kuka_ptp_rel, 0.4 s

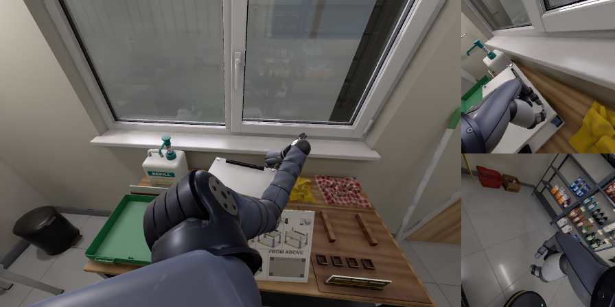R joints 88 10 -100 71 70 -110 142, 588 -106 340, 0 -1 -100, 13 -99 1, 7, tips 15 31 125, 16 62 125, 6 44 75, -9 41 66, -21 39 59. L joints 35 15 34 69 -45 -94 88, 480 621 231, 16 11 -98, 62 -78 1, 7, tips 15 -31 125, 15 -62 125, 6 -44 74, -10 -40 66, -21 -39 59. Torso joints 867. Base. Head 72 39. Camera 77 81 829, 24 74 -63, 95 -31 0

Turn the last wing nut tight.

R: PTP_REL {A1 0.11, A2 0.39, A3 0.09, A4 0.75, A5 0.07, A6 -0.15, A7 0.35}
R: GRIP(6.8)
L: PTP_REL {A1 -0.24, A2 -0.24, A3 0.60, A4 -1.56, A5 -0.25, A6 1.03, A7 1.69}
L: GRIP(7.1)
